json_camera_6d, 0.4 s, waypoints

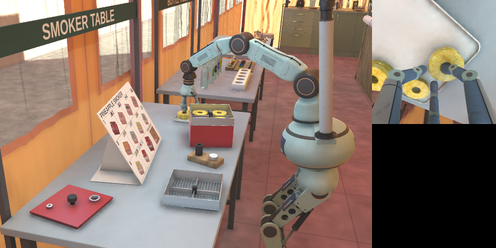R 11 -83 2229, -3 93 38, -99 -9 14, 35, tips 0 -25 146, 22 13 146, -22 13 147. Base. Camera 785, 2 -93 -37
{"arm": {"position": [0.011, -0.083, 2.229], "rotation": [-0.161, 0.366, -0.916, -0.987, -0.086, 0.139], "gripper": 0.035, "thumb": [0.000, -0.025, 0.146], "index": [0.022, 0.013, 0.146], "middle": [-0.022, 0.013, 0.147]}, "base": [0.000, 0.000, 0.000]}

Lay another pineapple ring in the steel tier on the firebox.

{"arm": {"position": [0.010, -0.073, 2.232], "rotation": [-0.161, 0.367, -0.916, -0.986, -0.088, 0.138], "gripper": 0.035, "thumb": [0.000, -0.025, 0.146], "index": [0.022, 0.013, 0.146], "middle": [-0.022, 0.013, 0.147]}, "base": [0.000, 0.000, 0.000]}
